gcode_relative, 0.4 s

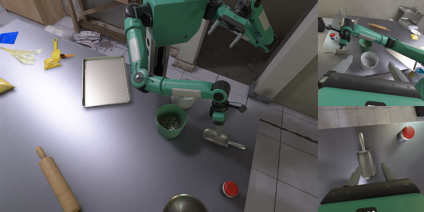R 788 -35 1030, 41 14 -90, 68 -70 20, 62. L 456 64 1267, 38 -75 -54, -88 -47 4, 110. Camera 1037 -502 1786, -50 25 -83, 34 94 8

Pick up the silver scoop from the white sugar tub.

T1 G91 G1 X38.6 Y59.4 Z-23.5 A-3.9 B3.0 C2.3 S62.0
T2 G91 G1 X0.0 Y1.3 Z-0.1
